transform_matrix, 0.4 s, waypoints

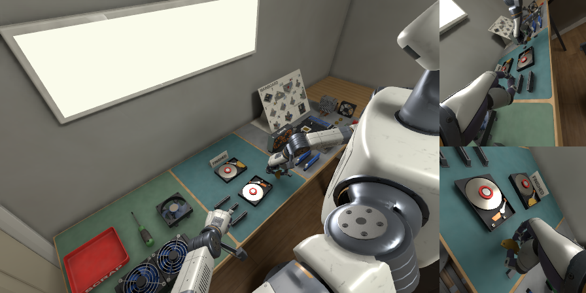R 341 -258 40, -21 -11 -97, 96 17 -22, 12, tips 18 27 108, 18 64 109, 6 44 63, -10 43 57, -22 41 52. L 395 140 93, 15 -21 -97, -25 94 -24, 0, tips 33 -78 95, 29 -110 121, 5 -41 64, -10 -38 59, -22 -37 55. Base. Camera 161 446 837, 45 -60 -66, -82 -57 -4
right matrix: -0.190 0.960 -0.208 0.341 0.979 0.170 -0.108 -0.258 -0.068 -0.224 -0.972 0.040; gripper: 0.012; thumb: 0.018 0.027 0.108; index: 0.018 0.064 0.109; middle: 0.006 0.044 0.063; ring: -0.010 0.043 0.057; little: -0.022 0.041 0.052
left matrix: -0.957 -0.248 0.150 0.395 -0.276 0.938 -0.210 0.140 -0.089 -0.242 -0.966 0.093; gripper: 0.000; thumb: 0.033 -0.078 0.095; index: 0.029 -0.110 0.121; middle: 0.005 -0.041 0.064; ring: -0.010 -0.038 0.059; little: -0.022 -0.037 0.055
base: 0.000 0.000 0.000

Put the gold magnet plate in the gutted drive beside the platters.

right matrix: -0.667 0.737 -0.109 0.357 0.744 0.665 -0.059 -0.226 0.029 -0.121 -0.992 0.041; gripper: 0.000; thumb: 0.018 0.039 0.102; index: 0.020 0.052 0.103; ring: -0.010 0.043 0.056; little: -0.021 0.041 0.052
left matrix: -0.957 -0.248 0.150 0.396 -0.276 0.938 -0.210 0.140 -0.089 -0.242 -0.966 0.093; thumb: 0.033 -0.079 0.095; index: 0.029 -0.109 0.121; middle: 0.005 -0.040 0.065
